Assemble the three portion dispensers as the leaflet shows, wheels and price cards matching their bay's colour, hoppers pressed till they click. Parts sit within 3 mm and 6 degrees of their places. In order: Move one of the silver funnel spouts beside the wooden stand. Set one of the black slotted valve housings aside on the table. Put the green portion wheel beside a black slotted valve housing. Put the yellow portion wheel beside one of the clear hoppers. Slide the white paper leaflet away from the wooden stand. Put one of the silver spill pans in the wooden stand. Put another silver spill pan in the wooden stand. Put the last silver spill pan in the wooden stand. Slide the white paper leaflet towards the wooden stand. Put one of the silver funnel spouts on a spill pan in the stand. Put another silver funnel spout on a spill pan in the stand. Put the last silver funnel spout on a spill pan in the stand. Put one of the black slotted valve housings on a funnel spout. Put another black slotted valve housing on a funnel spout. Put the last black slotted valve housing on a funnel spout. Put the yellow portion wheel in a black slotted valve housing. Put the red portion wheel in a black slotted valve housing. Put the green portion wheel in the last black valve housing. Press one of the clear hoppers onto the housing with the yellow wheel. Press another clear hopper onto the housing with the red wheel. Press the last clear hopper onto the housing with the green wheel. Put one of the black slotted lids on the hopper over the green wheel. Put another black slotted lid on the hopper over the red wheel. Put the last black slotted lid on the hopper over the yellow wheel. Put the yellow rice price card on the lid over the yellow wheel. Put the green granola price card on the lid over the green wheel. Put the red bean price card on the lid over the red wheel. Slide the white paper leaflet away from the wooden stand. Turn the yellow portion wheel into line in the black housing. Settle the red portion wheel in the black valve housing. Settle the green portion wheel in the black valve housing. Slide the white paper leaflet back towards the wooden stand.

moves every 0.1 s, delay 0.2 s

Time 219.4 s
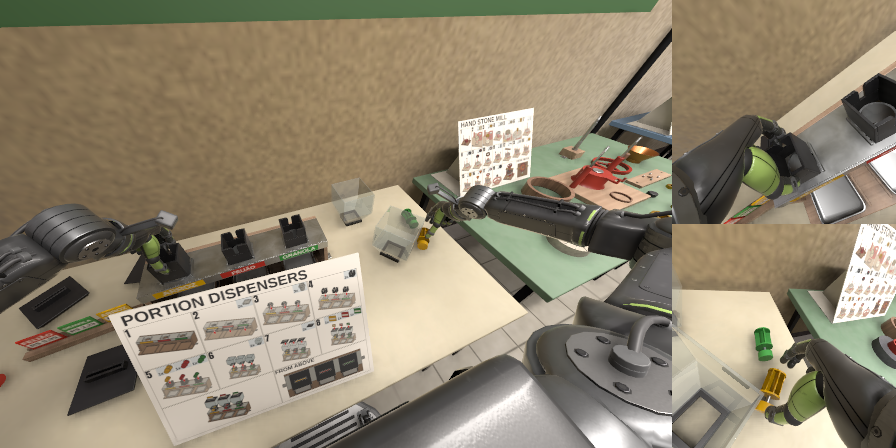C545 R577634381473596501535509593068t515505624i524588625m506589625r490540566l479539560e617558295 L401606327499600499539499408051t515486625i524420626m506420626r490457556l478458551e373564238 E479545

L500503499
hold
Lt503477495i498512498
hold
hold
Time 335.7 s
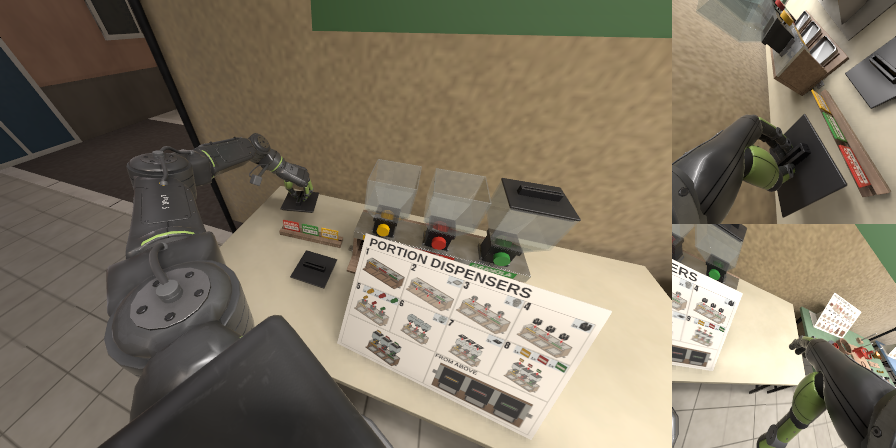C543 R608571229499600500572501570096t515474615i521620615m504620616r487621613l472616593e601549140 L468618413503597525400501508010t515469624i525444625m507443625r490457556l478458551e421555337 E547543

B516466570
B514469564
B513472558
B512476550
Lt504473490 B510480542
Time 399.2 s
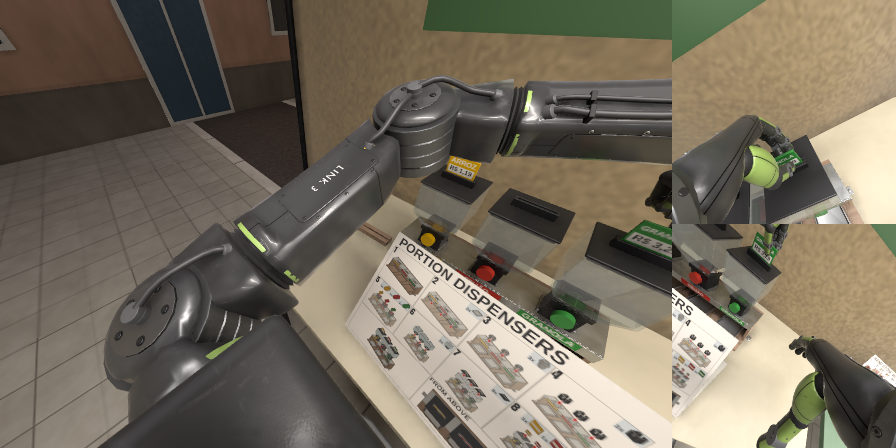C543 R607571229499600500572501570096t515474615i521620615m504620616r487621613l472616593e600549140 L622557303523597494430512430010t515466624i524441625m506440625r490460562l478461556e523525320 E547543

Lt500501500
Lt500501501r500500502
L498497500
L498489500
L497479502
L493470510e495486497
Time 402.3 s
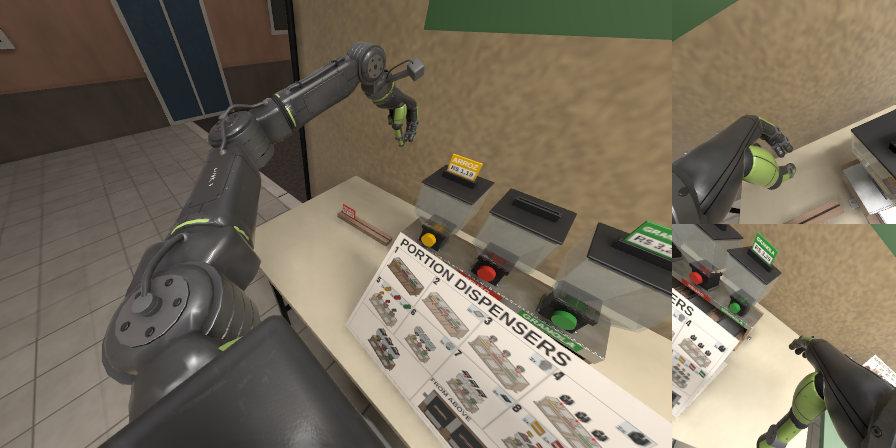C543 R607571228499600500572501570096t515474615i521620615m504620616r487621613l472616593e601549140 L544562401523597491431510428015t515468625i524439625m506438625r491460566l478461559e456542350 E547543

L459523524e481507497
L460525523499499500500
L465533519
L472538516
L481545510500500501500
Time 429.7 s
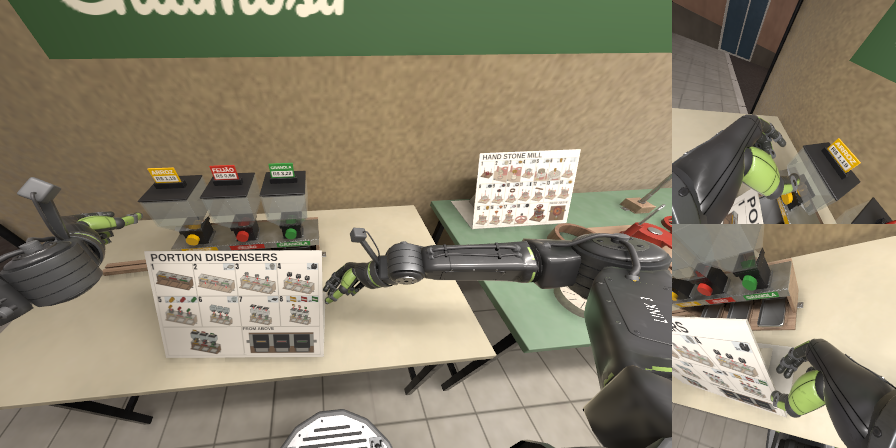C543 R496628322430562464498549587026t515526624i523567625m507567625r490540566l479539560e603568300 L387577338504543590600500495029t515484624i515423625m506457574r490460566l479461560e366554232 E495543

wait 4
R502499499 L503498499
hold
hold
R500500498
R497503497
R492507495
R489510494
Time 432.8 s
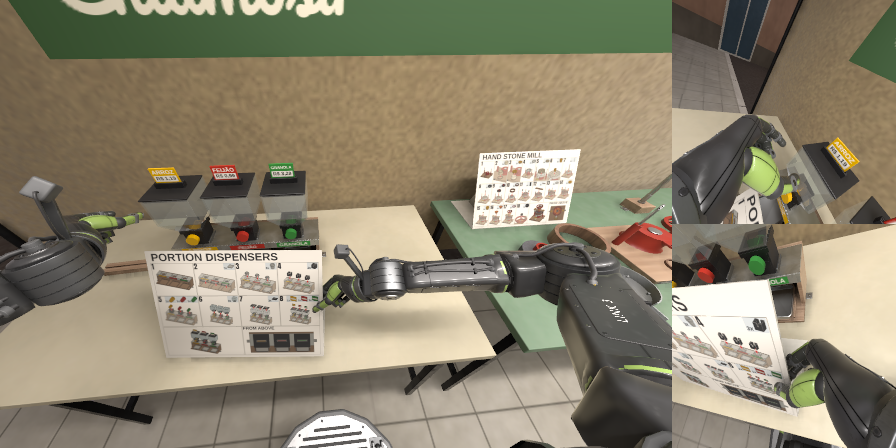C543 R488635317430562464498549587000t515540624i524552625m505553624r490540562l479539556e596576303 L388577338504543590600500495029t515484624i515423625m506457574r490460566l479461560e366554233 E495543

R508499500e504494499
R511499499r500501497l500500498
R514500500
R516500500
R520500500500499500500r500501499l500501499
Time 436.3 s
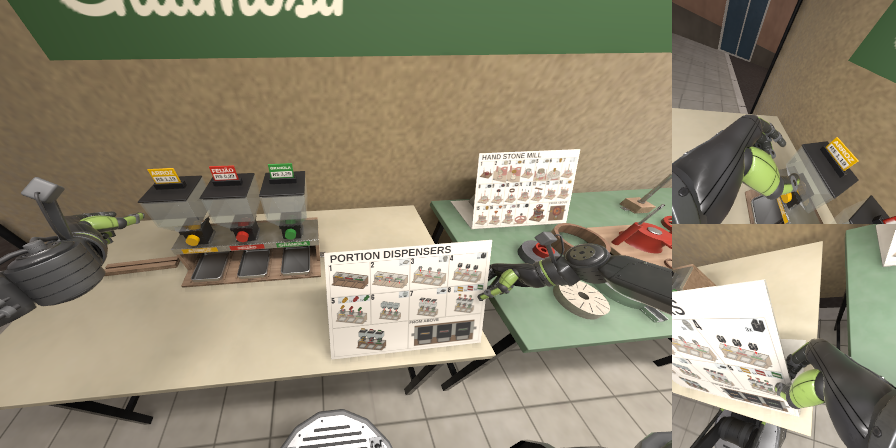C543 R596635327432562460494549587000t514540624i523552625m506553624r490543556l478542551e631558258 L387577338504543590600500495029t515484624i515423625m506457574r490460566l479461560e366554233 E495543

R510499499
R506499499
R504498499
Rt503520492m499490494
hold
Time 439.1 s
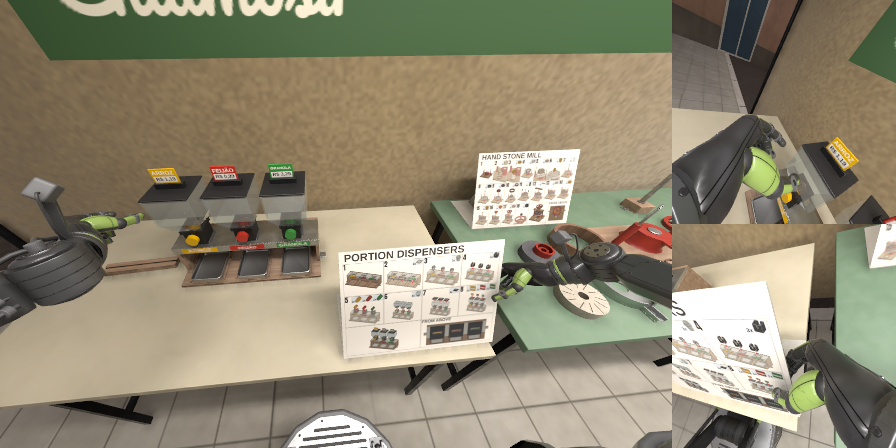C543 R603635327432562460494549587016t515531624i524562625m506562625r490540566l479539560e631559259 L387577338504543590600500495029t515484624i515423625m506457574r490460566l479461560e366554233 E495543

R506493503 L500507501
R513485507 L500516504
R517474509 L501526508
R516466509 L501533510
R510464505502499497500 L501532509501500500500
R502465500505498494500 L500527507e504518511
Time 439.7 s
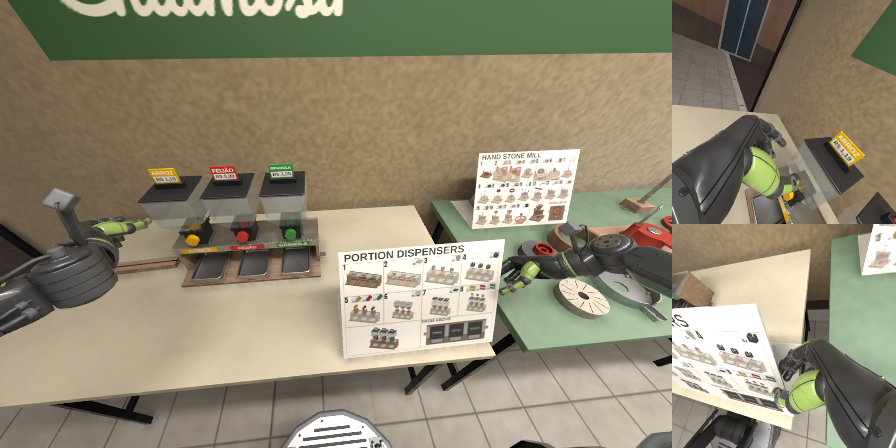C543 R608629330432562460494549587016t515531624i524562625m506562625r490540566l479539560e631558260 L388584340504543590600500495029t515484624i515423625m506457574r490460566l479461560e366556236 E495543

R499465498506497493500 L500525506e503524506
R497460497507497491500 L500531507e505530506
R496451498508496488500i500499500 L501538510e508535508
R496444498510495486500 L501543512e511539508
R496444498511495486500 L500540513e513537508
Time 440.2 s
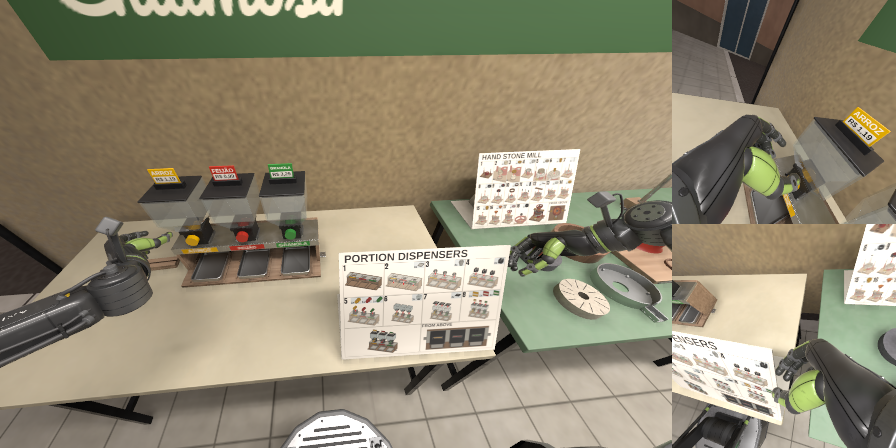C543 R610610332441572464496542591016t515531624i524563625m506562625r490540566l479539560e632554252 L388600345504542591600500495029t515484624i515423625m506457574r490460566l479461560e368567242 E495543

R494446495511495486500 L501531514e513532507
R490449492511495485500 L501520514e511524507
R482454486511495485500 L501511511e509517506
R471462478510496486500 L500505508e507512504
R464468473510496486500 L500501504e504507502
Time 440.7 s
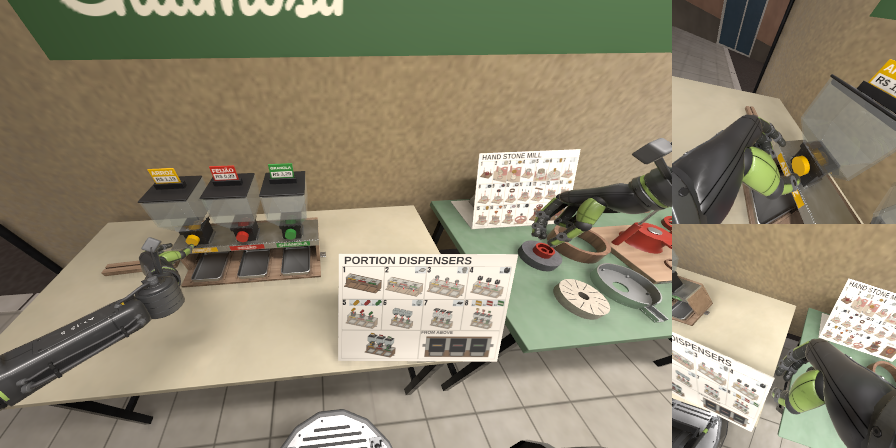C543 R608579330470593479497521598016t515531624i524562625m506562625r490540566l479539560e634552244 L389620354504542591600500495029t515484624i515423625m506457574r490460566l479461560e375586247 E495543

R462473472510495486500
R465477474509495488500 L499499499
R473482480506497491500
R482488487504498494500 L500499500
R489493492502498497500
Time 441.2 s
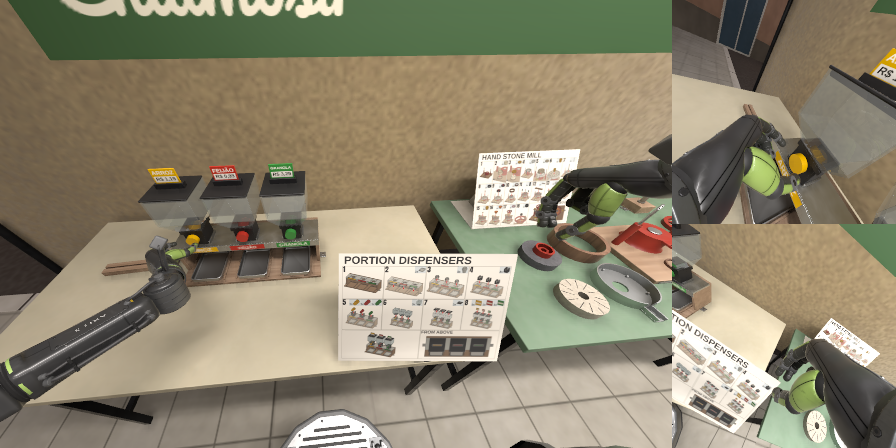C543 R592565319494600495493504600016t515531624i524562625m506562625r490540566l479539560e634552240 L389621356504542591600500496029t515484624i515423625m506457574r490460566l479461560e376588247 E495543

R494496495501499499500
L500499499
hold
hold
R500499499
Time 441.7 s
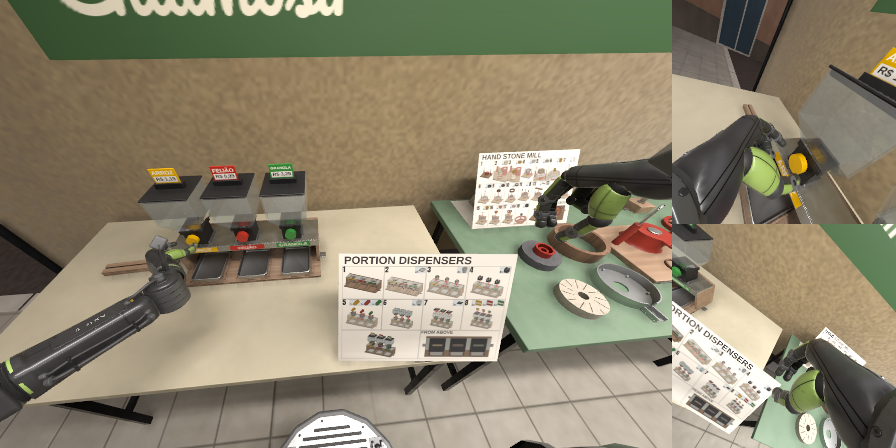C543 R587561315500600500491500600016t515531624i524562625m506562625r490540566l479539560e634551242 L389621356504542591600500496029t515484624i515423625m506457574r490460566l479461560e376588247 E495543

hold
L499500499
L498500499
hold
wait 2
L501501506e505508503
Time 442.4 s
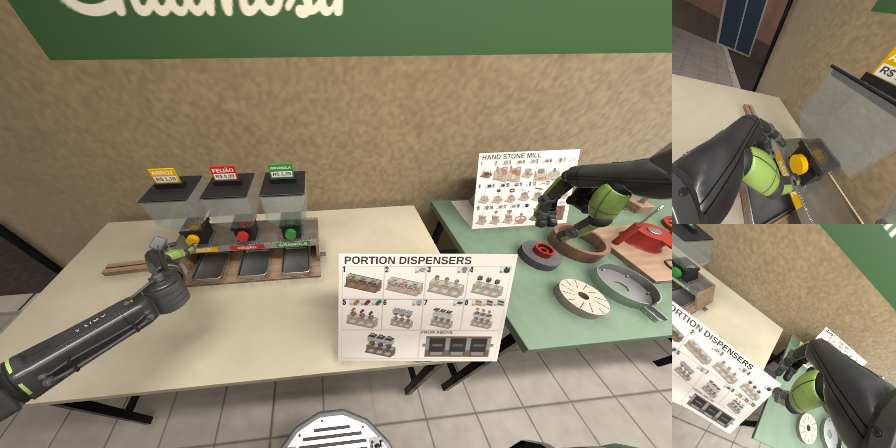C543 R587561315500600500491500600016t515531624i524562625m506562625r490540566l479539560e634551242 L389621356504542591600500496029t515484624i515423625m506457574r490460566l479461560e376588247 E495543

L501504513e510515506
L501507515e513518508
L501507514499500499500t500495500i500504500e513517507
L501504511e511514506
L500502507t500495500e508509504
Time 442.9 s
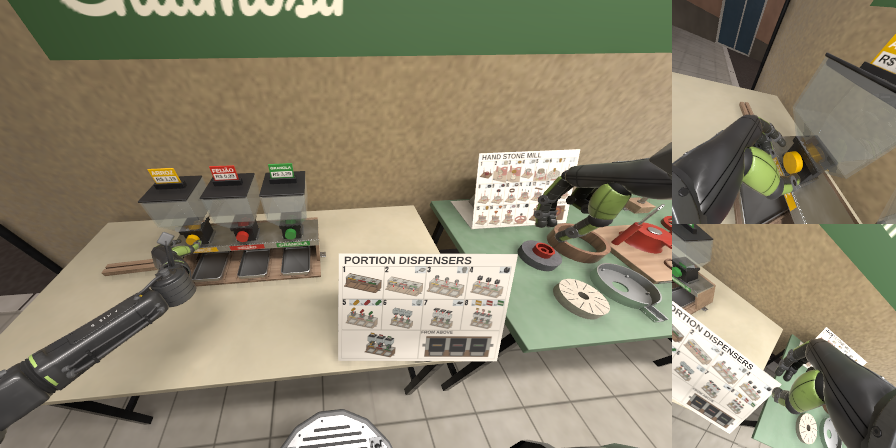C543 R587561315500600500491500600016t515531624i524562625m506562625r490540566l479539560e634551242 L389624362504542591600500495029t515484624i515423625m506457574r490460566l479461560e380593249 E495543

Lt500496500i500503500
Li500503500
Lt500497500i500503500
Lt500497500i500503500
Lt499497500i499503500
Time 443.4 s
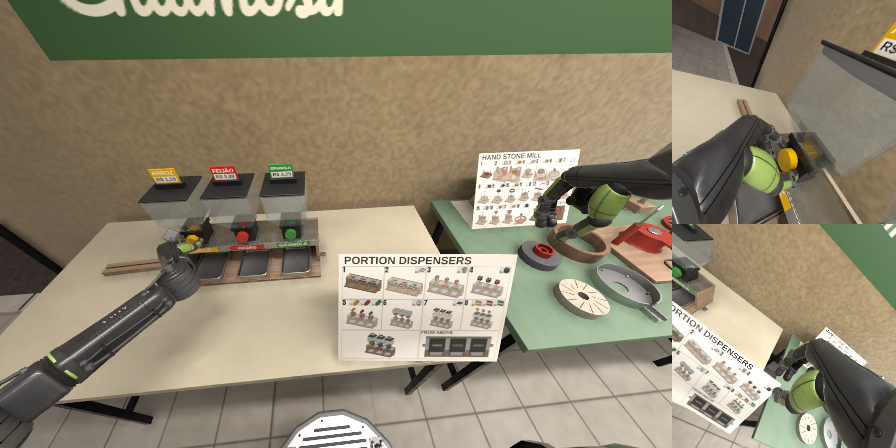C543 R587561315500600500491500600016t515531624i524562625m506562625r490540566l479539560e634551242 L389625365505543590600499495020t515477624i516428625m506457574r490460566l479461560e383597251 E495543

Lt499501500i499503500
Lt500501500i500499500
Lt501495499i501503499m500500499r500500499l500500499
Lt501490498i501508498m500500497r500500497l500500497
Lt501488498i501511498l501500497
Lm500500497r500500497
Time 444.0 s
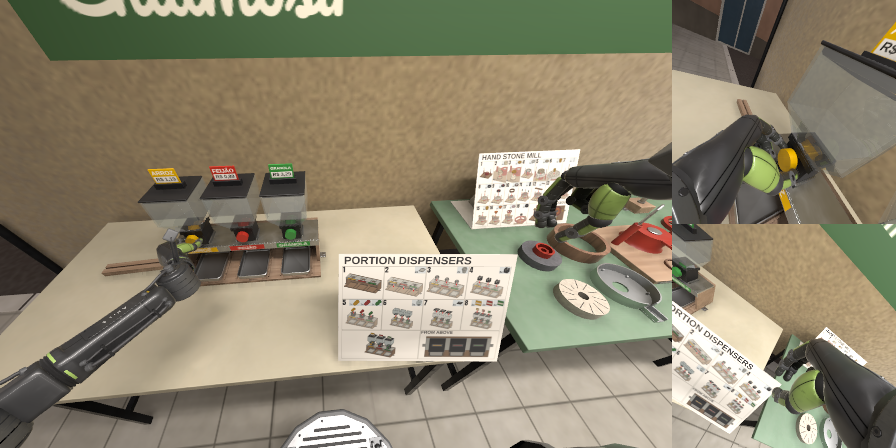C543 R587561315500600500491500600016t515531624i524562625m506562625r490540566l479539560e634551242 L389625365505542590600499495017t515476624i516430625m506457573r490460566l479461559e383597251 E495543

Lm500500497r500500497l501499498
L500499499500500501500m500500497l500500498
L499499500500502504500m500500497r500500497l500500498e502505498
L498499501500504507500m500500497r500500497l500500498
L497499501500504508500e501503496
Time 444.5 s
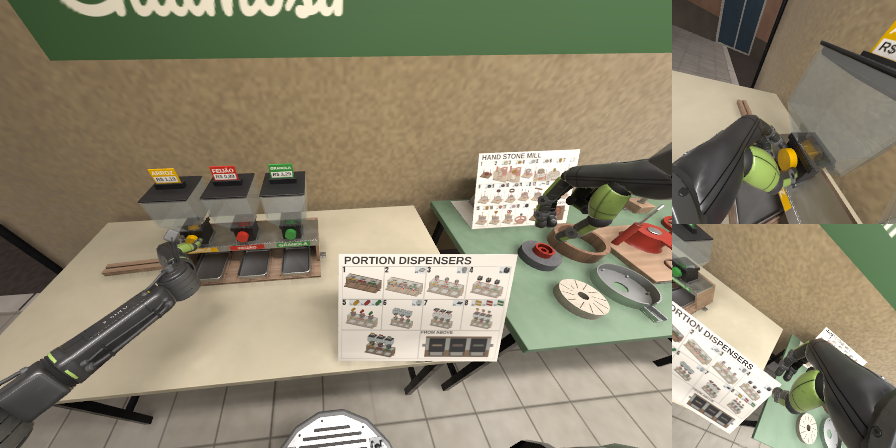C543 R587561315500600500491500600016t515531624i524562625m506562625r490540566l479539560e634551242 L389625365504543590600500495016t515475624i515431625m506457568r490460561l479460555e383597251 E495543

L497499501499504508500m500500497r500499497l500499498
L498499500499503505500
L499499500500501502500
L499499499t499489497m500499498r500499499l500499499
hold
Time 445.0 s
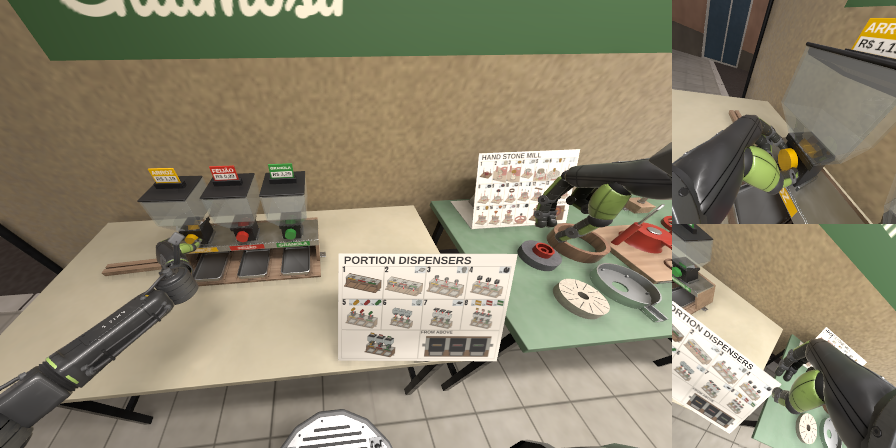C543 R587561315500600500491500600016t515531624i524562625m506562625r490540566l479539560e634551242 L388625365505544589599512489016t516475624i515432625m506457564r490459557l478459552e383598250 E495543

hold
L499499498m500499500r499499499
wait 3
Lt499494499i501504499
Lt500499500i500501500
Lt500502500i500498500
Lt500504500i500496500
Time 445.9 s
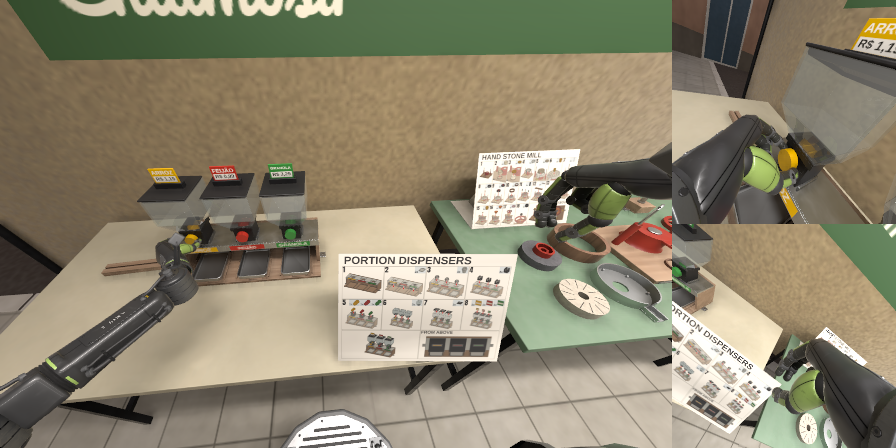C543 R587561315500600500491500600016t515531624i524562625m506562625r490540566l479539560e634551242 L388625365505544590599512489018t516476624i515432625m506455563r490458556l478458551e383598249 E495543

Lt500507500i500492500m500501503r500501502l500500502
Lt499507499m500502507r501503503l500502504
Lt499504500i500495500m500502507r500502506l500501504
Lm500500506r500501504l501502504
Lm500500505r500500503l500500503
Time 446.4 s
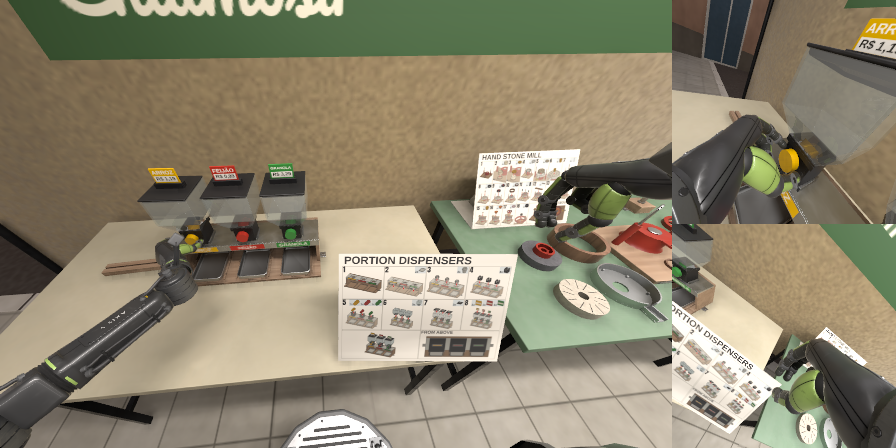C543 R587561315500600500491500600016t515531624i524562625m506562625r490540566l479539560e634551242 L388625365505544590599512489027t516483624i515425625m506456566r490459558l478459553e383598249 E495543

Lr500500502
Lm500500502r500500502l500500502
Lr500500502
Lr500500502l501500501
Lr500500502l501500501
hold
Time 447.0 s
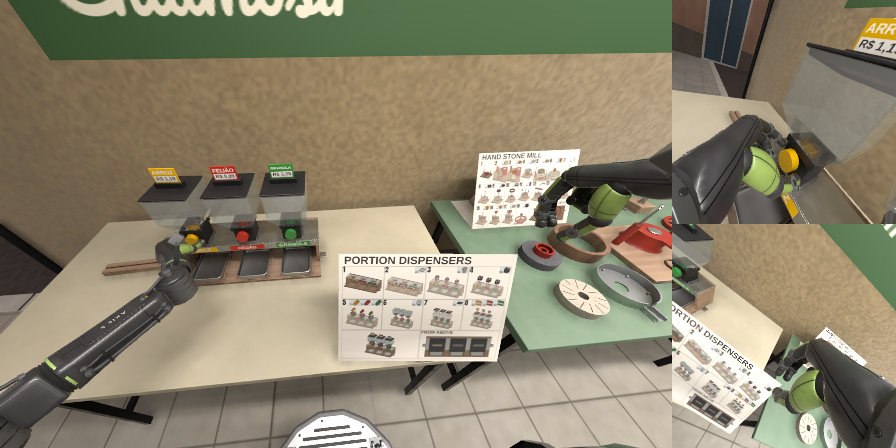C543 R587561315500600500491500600016t515531624i524562625m506562625r490540566l479539560e634551242 L388625365505544590599512489030t515484624i515423625m506457574r490460565l478460559e383598249 E495543

L500499499501500497500
L500499499501499492500e504507497
L500499499501498489500e507511495
L500500499501498488500e508512495
L500500499501498488500t500495500i500504500e508511496
L501500499501499488500e508511496
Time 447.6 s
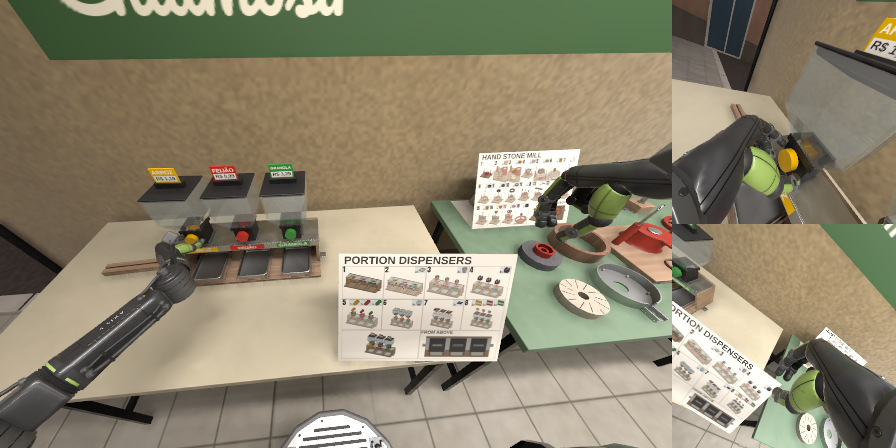C543 R587561315500600500491500600016t515531624i524562625m506562625r490540566l479539560e634551242 L389625365508543590599503490030t515484624i515423625m506457574r490460566l479460560e385601248 E495543

L500499499501499491500t500495500i500504500
Lt500495500i500499500
Lt500496500
Lt500496500
Lt500496500
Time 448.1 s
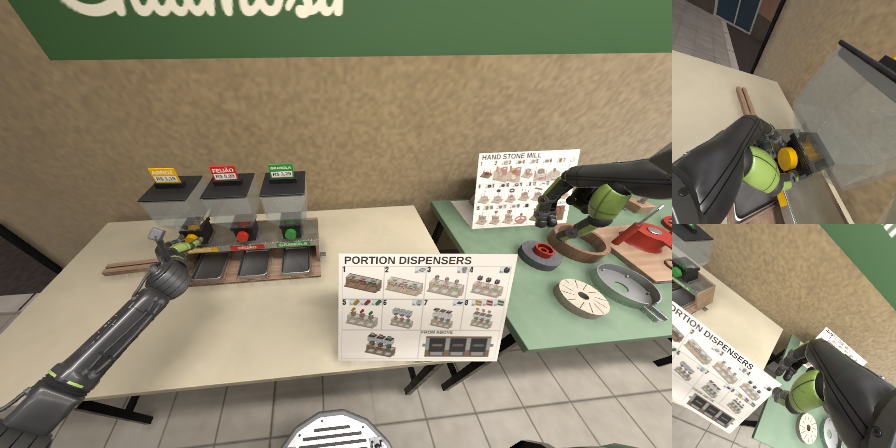C543 R587561315500600500491500600016t515531624i524562625m506562625r490540566l479539560e634551242 L389625365513539591599485492022t515478625i515425625m506457574r490460566l479460560e388605246 E495543

Lt500495500
Lt500500499
Lt500496499i500504500r500500499l500500499
Lt500492498i500509499m500500497r500500497l500500498
Lt500489498i501511499l501500497
Lm500500497r500500497
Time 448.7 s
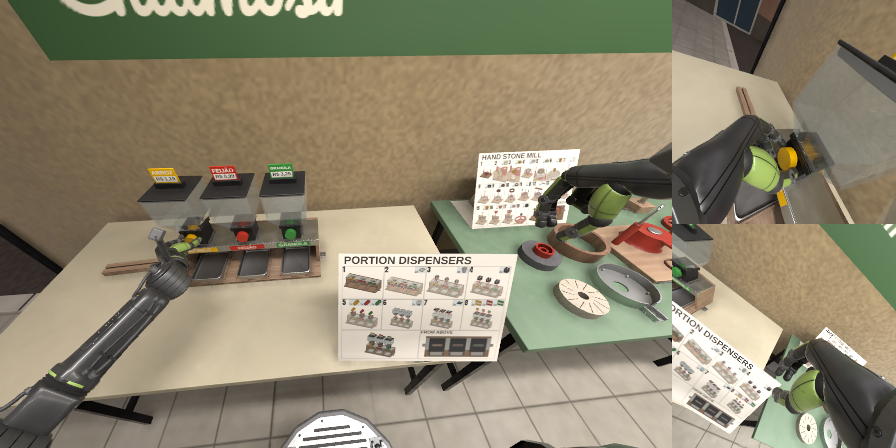C543 R587561315500600500491500600016t515531624i524562625m506562625r490540566l479539560e634551242 L389625365513539591599486492019t515475624i515424625m506457574r490460566l479460559e388605246 E495543

Lt501488497i501509498m500500497r500500497l501499498
Lm500500497l500500498
L499500499499500502500t501487497m500500497r500500497l500500498
L499499499499501507500m500500497l500500498
L499499499499502511500m500500497r500499497l500499498
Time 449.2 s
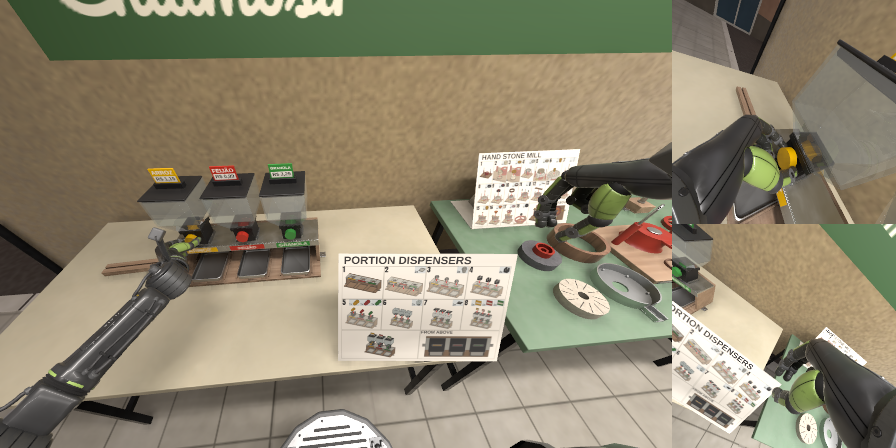C543 R587561315500600500491500600016t515531624i524562625m506562625r490540566l479539560e634551242 L389625365513539591599486492015t516473624i515429625m506457568r490460561l479460555e388605247 E495543

L499499499499501511500
L499499498499501511500m500500497r500499498l500499498
L499499498499502512500
L499499499499502512500
L499498499500501511500t500487497i501508499m500498499r500499499l500499499
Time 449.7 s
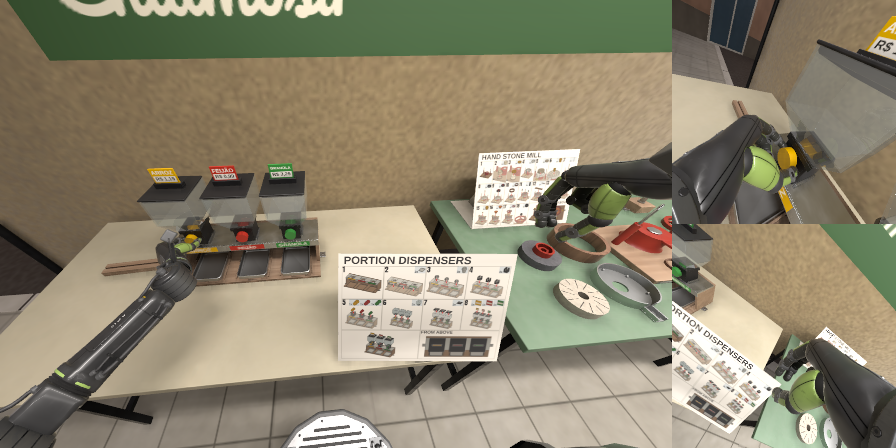C543 R587561315500600500491500600016t515531624i524562625m506562625r490540566l479539560e633551242 L389625365507543590599503490015t516473624i515429625m506457565r490459558l478459553e388605247 E495543

L499498498500501509500
hold
Lt499487497r499498499
hold
hold
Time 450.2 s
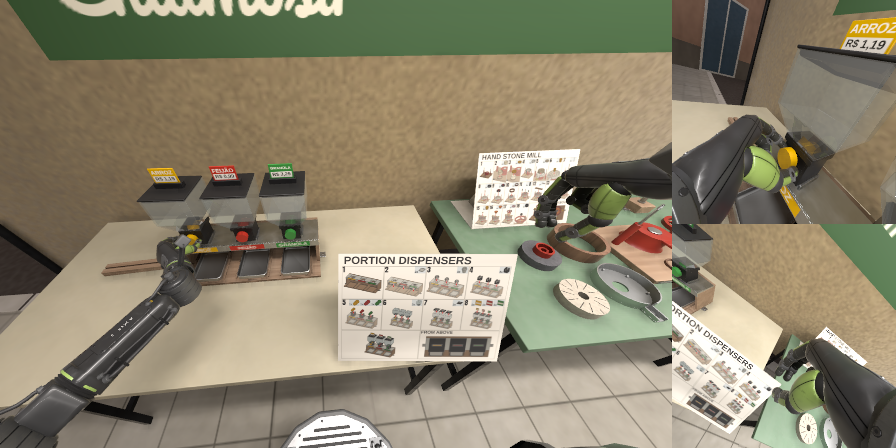C543 R587561315500600500491500600016t515531624i524562625m506562625r490540566l479539560e633551242 L389625365502545589597520488016t516473625i515429625m506455563r490459556l478458551e389606247 E495543

hold
L499499499500500503500
L499498499500500507500
L500498498499500508500
L500498498499500508500
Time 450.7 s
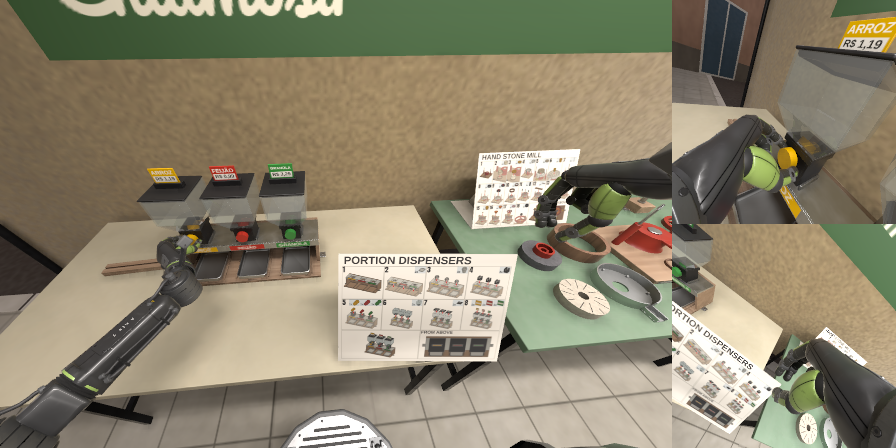C543 R587561315500600500491500600016t515531624i524562625m506562625r490540566l479539560e633551242 L389625365500546589596523488016t516473625i515429625m506455563r490457556l478458551e389606247 E495543

L500499499500500505500
L499499499
hold
hold
hold
Lt499493498i500504499
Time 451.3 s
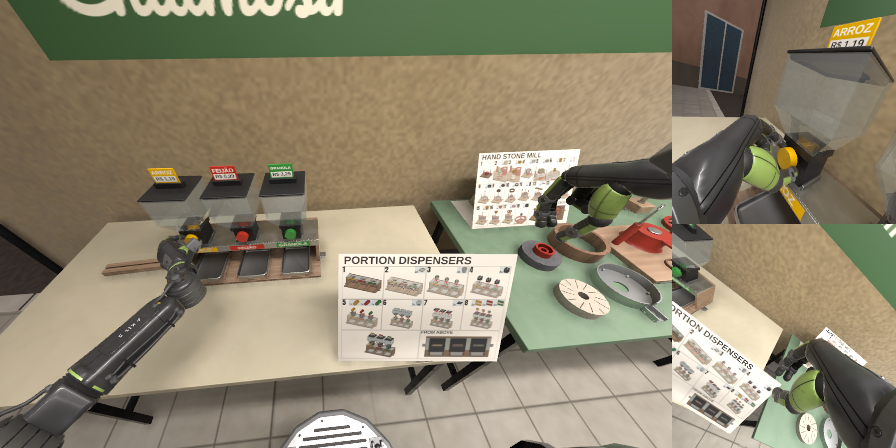C543 R587561315500600500491500600016t515531624i524562625m506562625r490540566l479539560e634551242 L389625365496546589594532488016t516473625i515429625m506455563r490457556l478458551e390607247 E495543

Lt501500500i500501500
Lt500502500i500498500
Lt500504500i500496500
Lt499510499i500491500m500501503r500501502l500501501
Lt499511499i500494500m500501506r501503503l501503503
Lt499506499i500498500r500501505l500501503
Lt499501500m500500506r500501504l501501505
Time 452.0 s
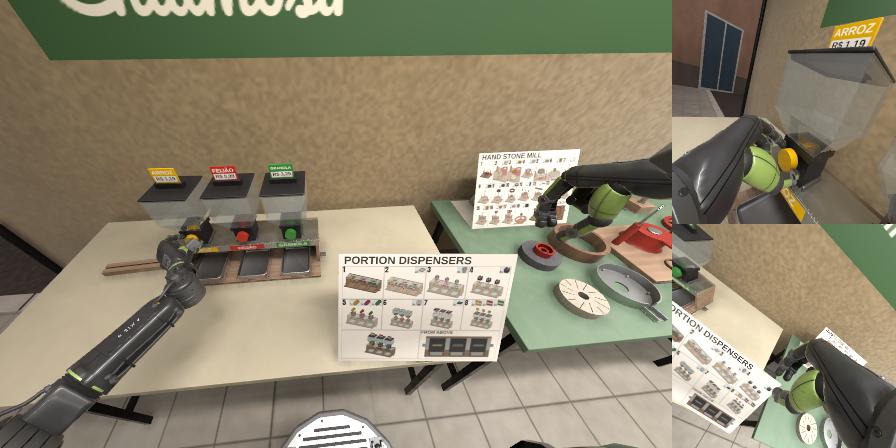C543 R587561315500600500491500600016t515531624i524562625m506562625r490540566l479539560e634551242 L389625365496546589594532488024t516479625i515424625m506455563r490457556l478458551e390607247 E495543

Lm500500505r500499505l501501504
Lm500501505r500501505l500500503
Lr500501504l500500502
Li500500501r500500502l500500502
Lr500500501
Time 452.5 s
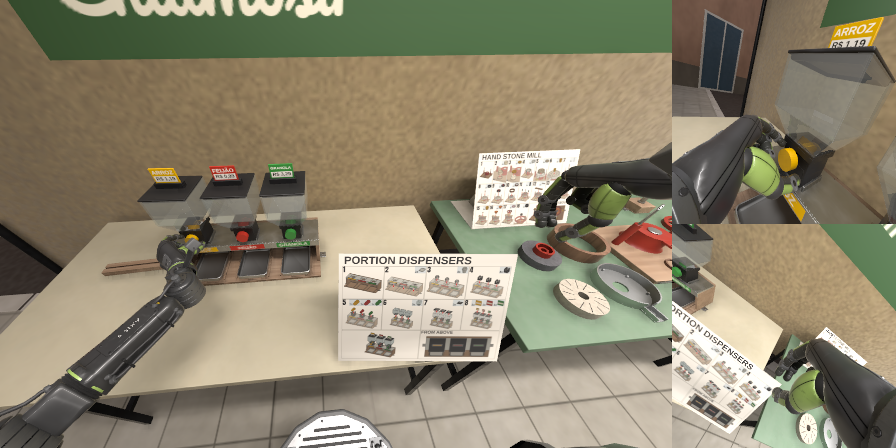C543 R587561315500600500491500600016t515531624i524562625m506562625r490540566l479539560e634551242 L389625365496546589594532488030t515484624i515422625m506456573r490459563l479460557e390607247 E495543

L500497495
L500493488
L500487481
L501480475e484486483
L505482476500500498500
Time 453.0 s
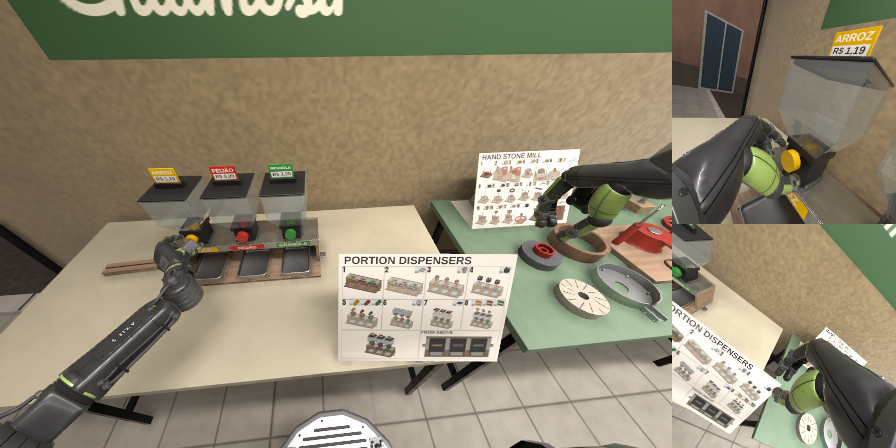C543 R587561315500600500491500600016t515531624i524562625m506562625r490540566l479539560e634551242 L389623361496546589594532488030t515484624i515422626m506457574r490460566l478460559e388606245 E495543

L512492482501499493500i500500499
L524501491502498490500
L538502499502497489500e519520510
L546501502502497489500e526523517
L549500503502498489500e530524518
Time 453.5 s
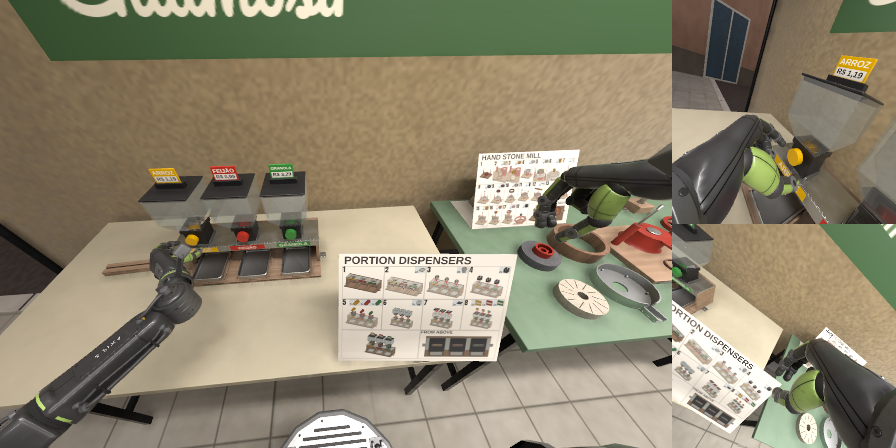C543 R587561315500600500491500600016t515531624i524562625m506562625r490540566l479539560e634551242 L397618353499545589597522490030t515484624i515422625m506457574r490460566l478460559e386605240 E495543

L547501503501498489500e532522517
L542501504501498490500e532519517
L532503507501499492500e526513515
L519506511501500495500e518508513
L508506512501500498500e511503510
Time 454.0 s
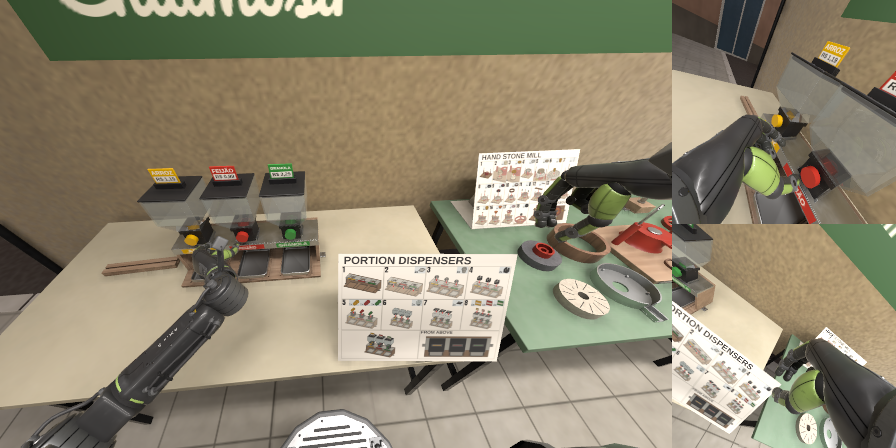C543 R587561315500600500491500600016t515531624i524562625m506562625r490540566l479539560e633551242 L422619355504542591600502494030t515484624i515422625m506457574r490460566l478460559e401616249 E495543

L502504509
L499501504
L499500501
hold
hold
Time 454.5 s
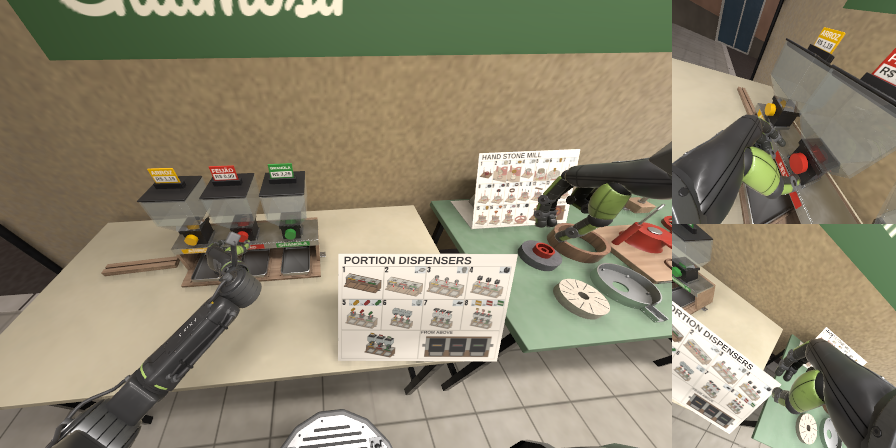C543 R587561315500600500491500600016t515531624i524562625m506562625r490540566l479539560e633551242 L426621360505541591600499495030t515484624i515422625m506457574r490460566l478460559e407618254 E495543

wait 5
L499502505
L500505512499500500500
L501507515
L501507515t500495500i500505500
L500505511
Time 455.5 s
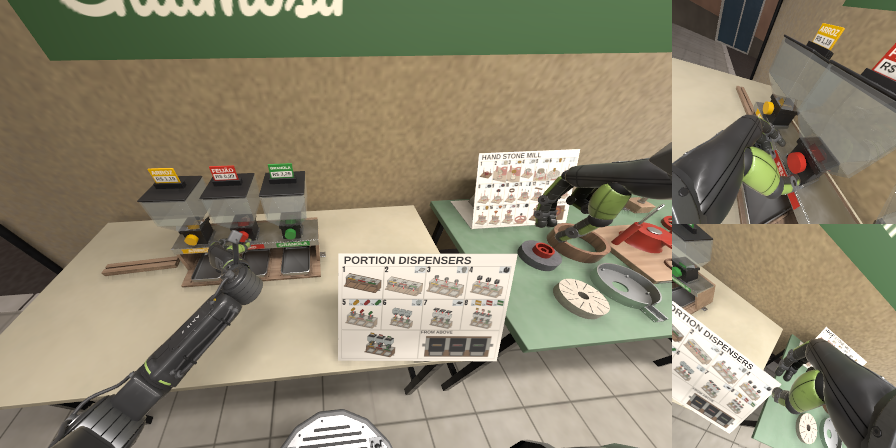C543 R587561315500600500491500600016t515531624i524562625m506562625r490540566l479539560e633551242 L426622363505542591600499495030t515484624i515422625m506457574r490460566l478460559e409618256 E495543

L499502506
L499500502t500496500i500504500
Lt500496500i500504500
hold
Lt500496500i500504500
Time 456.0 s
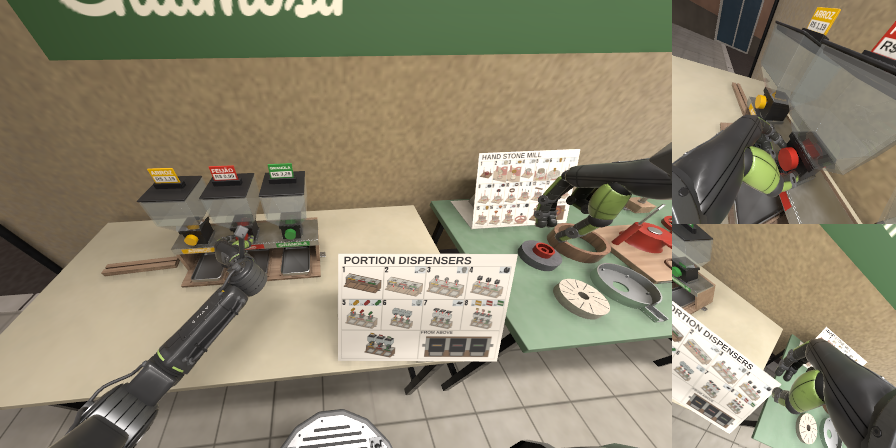C543 R587561315500600500491500600016t515531624i524562625m506562625r490540566l479539560e633551242 L427625368505542591600499495021t515479624i515428625m506457574r490460566l478460559e412618259 E495543

Lt500496500i500504500
Lt500499500i500501500
Lt501495499i501505499m500500499r500500499l501500499
Lt501491498i502510498m500500497r500500497l501500497
Lt501490497i502511497
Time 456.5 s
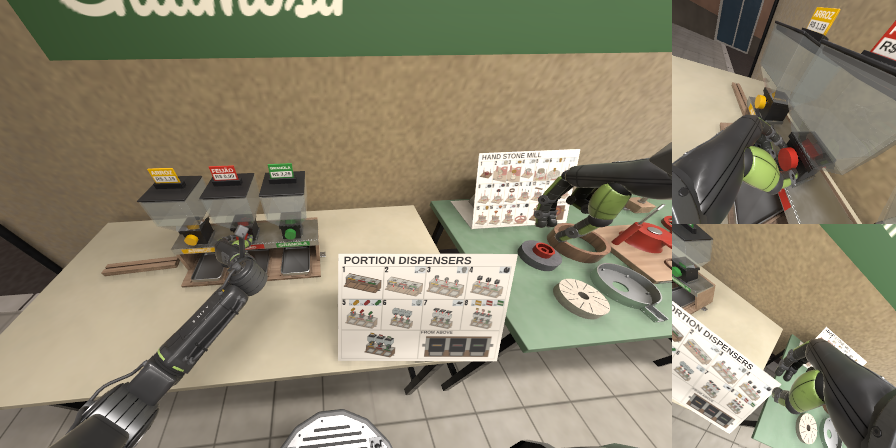C543 R587561315500600500491500600016t515531624i524562625m506562625r490540566l479539560e633551242 L427625368505542591600499495018t515476625i515430625m506457574r490460566l478460559e412618259 E495543

Lt500489497i501512497m500500497r500500497
Lm500500497r500500497l500500498
Lm500500497l500500498
L499499499500500499500t501489498i501511498m500500497r500500497l500499498
L498500499500501496500
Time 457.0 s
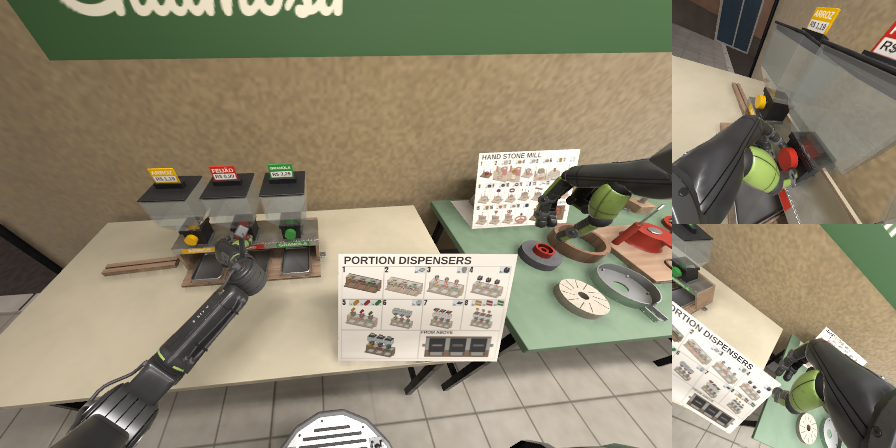C543 R587561315500600500491500600016t515531624i524562625m506562625r490540566l479539560e633551242 L427625368505542591600499495016t515475624i515431625m506457569r490460561l479460556e412618259 E495543

L496500498501503494500m500500497r500499497l500499498
L495500498501504492500e488496494
L495500498501504492500
Lm500499498r500499498l500499498
L498499499500501499500
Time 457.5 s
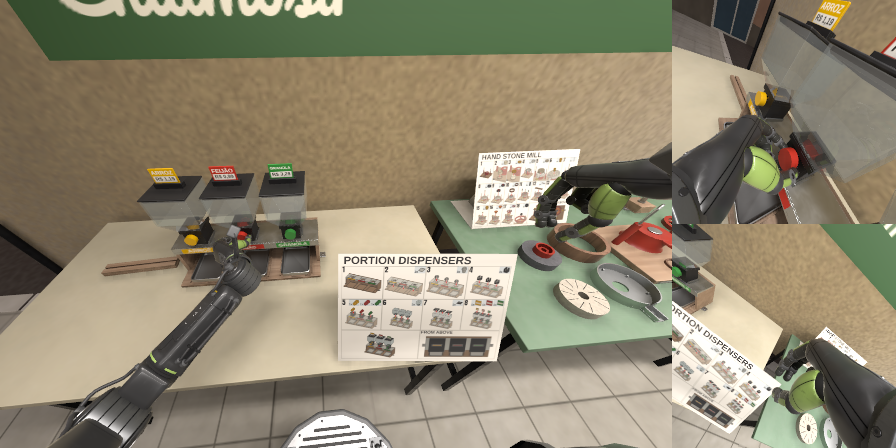C543 R587561315500600500491500600016t515531624i524562625m506562625r490540566l479539560e633551242 L426625368513540591599490491016t516475624i515431625m506457565r490459558l478459553e408617257 E495543

hold
Lt499488497m500499499r499499499
hold
hold
hold
